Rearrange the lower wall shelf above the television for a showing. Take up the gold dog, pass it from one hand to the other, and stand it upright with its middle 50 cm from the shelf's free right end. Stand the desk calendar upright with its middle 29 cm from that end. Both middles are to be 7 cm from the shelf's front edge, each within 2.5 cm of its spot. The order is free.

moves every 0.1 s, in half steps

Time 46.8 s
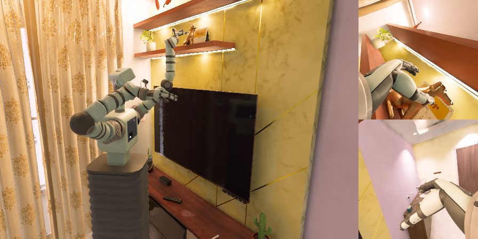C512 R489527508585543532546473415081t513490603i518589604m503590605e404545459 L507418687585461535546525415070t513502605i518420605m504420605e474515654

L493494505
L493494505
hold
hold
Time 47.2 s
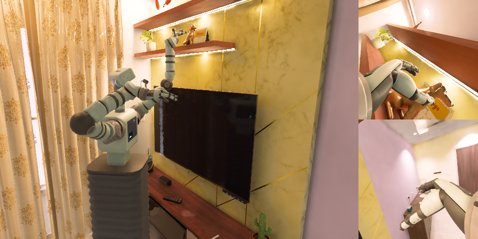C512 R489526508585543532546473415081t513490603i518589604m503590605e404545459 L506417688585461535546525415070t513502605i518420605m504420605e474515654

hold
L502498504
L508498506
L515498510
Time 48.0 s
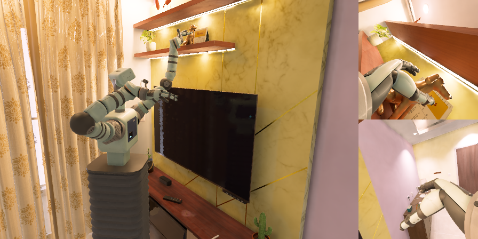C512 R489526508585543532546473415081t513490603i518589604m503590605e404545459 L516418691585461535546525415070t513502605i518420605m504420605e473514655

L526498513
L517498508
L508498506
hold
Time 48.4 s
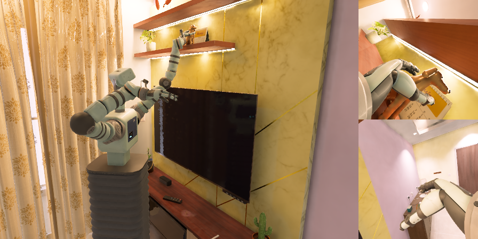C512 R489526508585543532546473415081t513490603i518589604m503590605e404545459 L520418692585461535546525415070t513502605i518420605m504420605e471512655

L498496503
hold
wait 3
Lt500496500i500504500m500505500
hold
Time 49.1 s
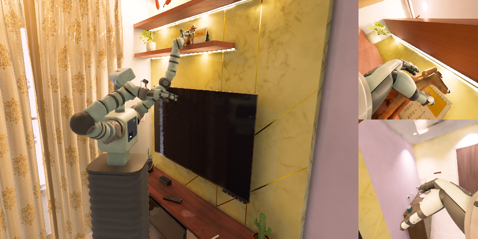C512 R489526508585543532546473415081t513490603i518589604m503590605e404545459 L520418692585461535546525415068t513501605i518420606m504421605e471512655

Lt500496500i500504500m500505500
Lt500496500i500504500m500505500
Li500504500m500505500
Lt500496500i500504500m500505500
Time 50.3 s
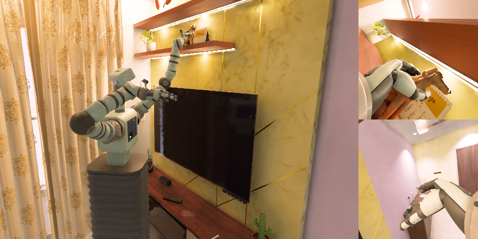C512 R489526509585543532546473415081t513490603i518589604m503590605e404545459 L520418692585461535546525415040t513488605i518436606m504434605e471512655

Lt500495500i500501500
Lt500495500
Lt500499500i500502500m500501500
Lt501486497i500512498m500506499
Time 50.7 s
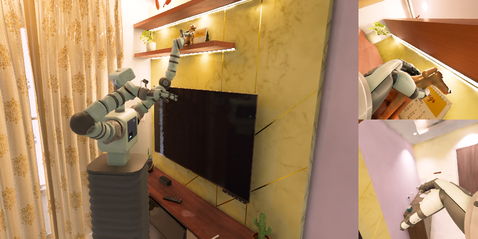C512 R489526508585543532546473415081t513490603i518589604m503590605e404545459 L520418692585461535546525415037t513485605i518437606m504434605e471512655

Lt502473492i499521494m500510497
Lt503465486i499526490m500512496
Li499526490
Lt503465486i500528490m500512497
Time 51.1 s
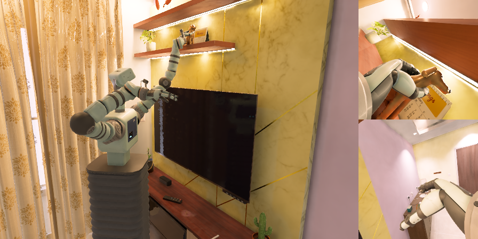C512 R489526508585543532546473415081t513490603i518589604m503590605e404545459 L520418692585461534546526415031t513482604i518439605m503437604e471512655

hold
Lt503465485
Li490522491
hold
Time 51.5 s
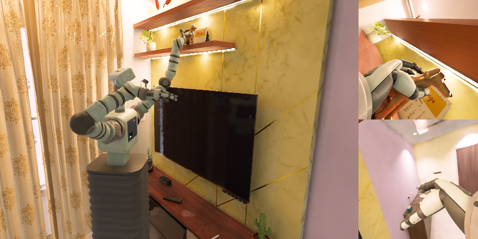C512 R489526508585543532546473415081t513490603i518589604m503590605e404545459 L520418692585461535546525415031t513483604i523442605m504439605e470511655

L494496501t505462484i491523491
L493492499
L490488497
L485484493
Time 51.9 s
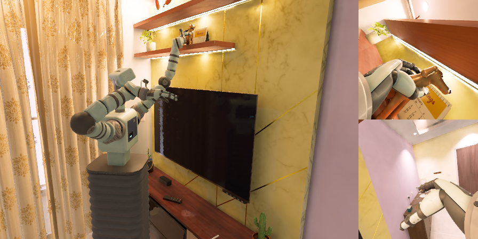C512 R489526509584543532546473415081t513490603i518589604m503590605e404545459 L519417692585461535546525415028t513481604i522441605m503439605e470511654

L477482490i494526490
L472484490
L473486492
L479490494502500501500
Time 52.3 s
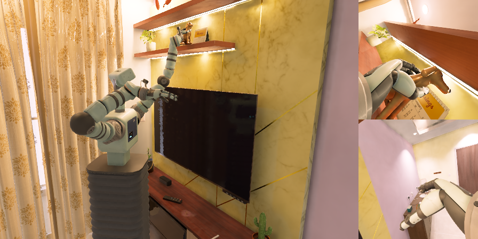C512 R489526508585543532546473415081t513490603i518589604m503590605e404545459 L514414689585461535546525415029t513481604i520441605m503440605e468509653

L487494497
L493496499
hold
Lt506465485
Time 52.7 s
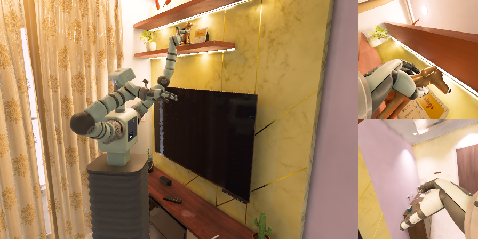C512 R489526509585543532546473415081t513490603i518589604m503590605e404545459 L513414689586461534546526415029t513481604i520441605m503440605e468509653

hold
hold
hold
L494496501
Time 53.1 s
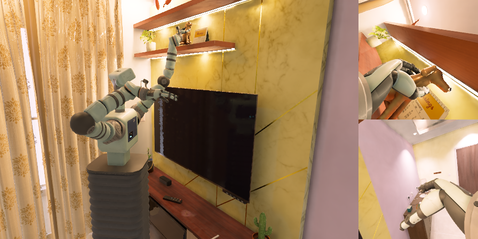C512 R489526509585543532546473415081t513490603i518589604m503590605e404545459 L513414689586461534546526415028t515482604i520441605m503440605e468509653

L493496499
hold
L494496501
hold
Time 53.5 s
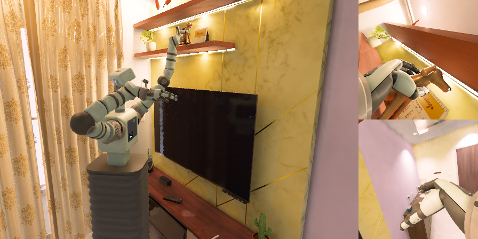C512 R489526509585543532546473415081t513490603i518589604m503590605e404545459 L513414689586461534546526415028t515482604i520441605m503440605e468509653

hold
L490494497
L483494492
L474494485
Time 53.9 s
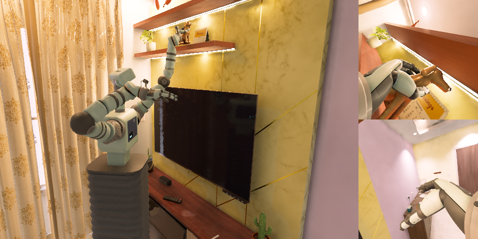C512 R489526509585543532546473415081t513490603i518589604m503590605e404545459 L511414687586461534546526415028t515482604i520441605m503440605e469509652

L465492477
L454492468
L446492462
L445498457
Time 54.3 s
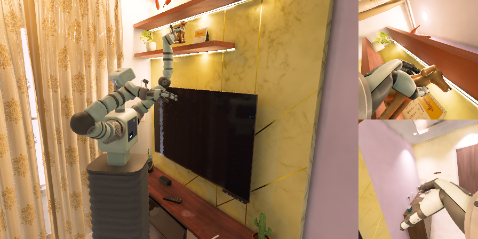C512 R489526509585543532546473415081t513490603i518589604m503590605e404545459 L501413680586461534546526415028t515482604i520441605m503440605e470510649

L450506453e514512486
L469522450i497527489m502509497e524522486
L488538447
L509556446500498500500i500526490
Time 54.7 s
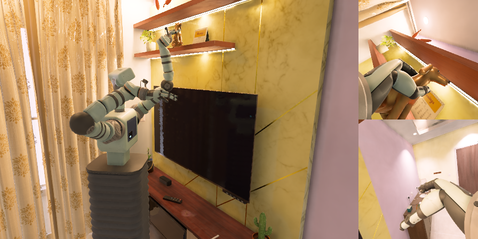C512 R488526508585543532545473415081t513490603i518589604m503590605e404545459 L495420668585461534546526415027t517481604i512441605m504442604e475516645

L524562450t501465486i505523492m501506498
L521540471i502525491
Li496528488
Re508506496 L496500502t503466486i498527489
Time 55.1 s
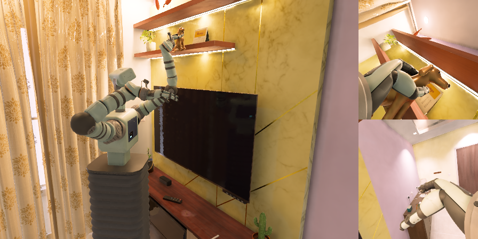C512 R489527508584543532546473415081t513490603i518589604m503590605e404545459 L500428662585461535547526415028t514481604i514441605m504441605e482524642

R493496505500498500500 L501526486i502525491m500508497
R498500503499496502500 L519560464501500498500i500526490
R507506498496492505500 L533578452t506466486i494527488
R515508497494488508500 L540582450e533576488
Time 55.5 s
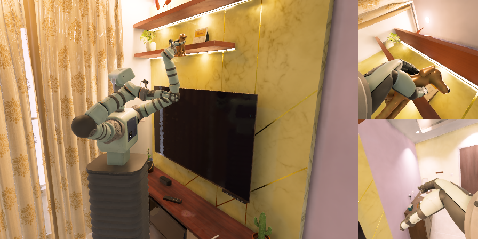C512 R490528508582546535550473418081t513490603i518589604m503590605e406548457 L504442653585460534547526415028t512481604i516441605m505440605e488535640

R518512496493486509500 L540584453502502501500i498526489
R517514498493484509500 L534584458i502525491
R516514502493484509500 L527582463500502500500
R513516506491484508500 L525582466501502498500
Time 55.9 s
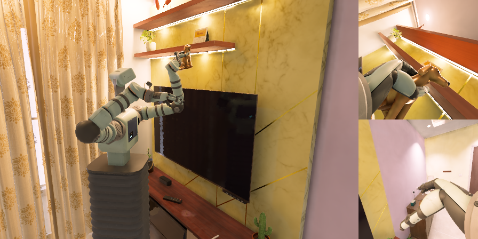C512 R495532508573554541562472426081t513490603i518589604m503590605e409552456 L512462643585459532545527415027t516481604i512441605m503441604e493553637

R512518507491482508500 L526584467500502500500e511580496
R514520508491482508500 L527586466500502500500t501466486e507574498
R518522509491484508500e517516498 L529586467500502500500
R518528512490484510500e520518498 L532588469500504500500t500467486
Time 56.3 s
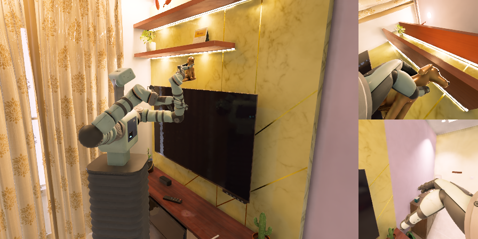C512 R498538509563562546573472437081t513490603i518589604m503590605e412557455 L519482635586458530544527414027t516480604i512441605m503441604e495571636

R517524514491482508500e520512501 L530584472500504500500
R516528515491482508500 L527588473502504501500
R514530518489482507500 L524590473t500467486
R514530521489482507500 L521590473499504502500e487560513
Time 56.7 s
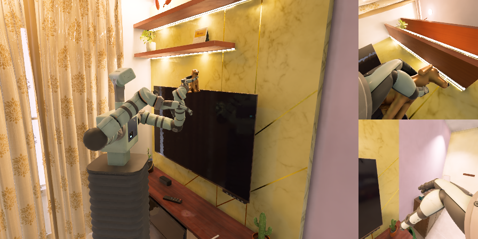C512 R502545513553569549582473450081t513490603i518589604m503590605e416560455 L525503627587458527541528413027t514480604i512441605m503441604e492588637

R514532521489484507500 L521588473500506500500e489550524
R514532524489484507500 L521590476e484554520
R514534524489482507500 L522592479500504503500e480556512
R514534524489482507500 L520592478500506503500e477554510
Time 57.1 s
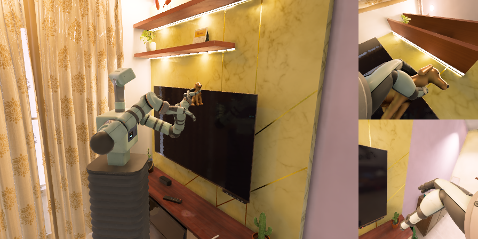C512 R506554517542576550590474464081t513490603i518589604m503590605e423564455 L531525621588458524537528412027t512480604i512441605m503441604e489600641

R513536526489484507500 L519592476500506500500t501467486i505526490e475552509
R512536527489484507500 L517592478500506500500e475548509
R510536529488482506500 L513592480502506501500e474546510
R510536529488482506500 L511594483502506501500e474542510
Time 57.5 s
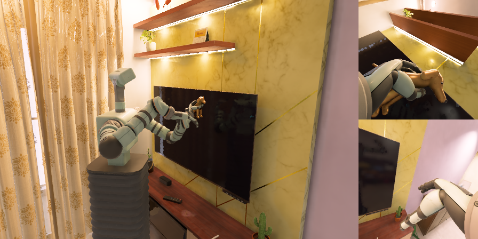C512 R509563523531582547595476478081t513490603i518589604m503590605e430569457 L535546616589458519533529410025t505479603i525444604m505439605e483612643

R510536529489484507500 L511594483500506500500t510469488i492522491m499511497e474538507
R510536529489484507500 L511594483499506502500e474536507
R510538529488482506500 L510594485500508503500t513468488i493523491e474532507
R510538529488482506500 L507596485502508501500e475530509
